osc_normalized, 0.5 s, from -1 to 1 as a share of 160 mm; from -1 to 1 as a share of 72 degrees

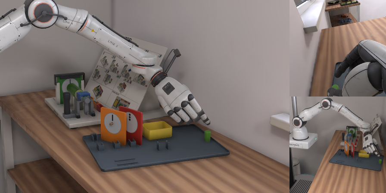R 874 -208 908, 66 -18 -72, -27 -96 0, 16, tips 22 40 176, 22 93 178, 9 62 106, -14 57 94, -31 55 84. Base. Camera 9 -1522 1450, 42 86 -29, 90 -43 2

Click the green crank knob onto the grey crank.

[0.047, -0.059, -0.076, -0.008, -0.013, -0.007, 0.75, 0.000, 0.000, 0.000, 0.000, 0.000, 0.000, 0.000, 0.000, 0.000, 0.000, 0.000, 0.000, 0.000, 0.000, 0.000, 0.000, 0.000, 0.000]
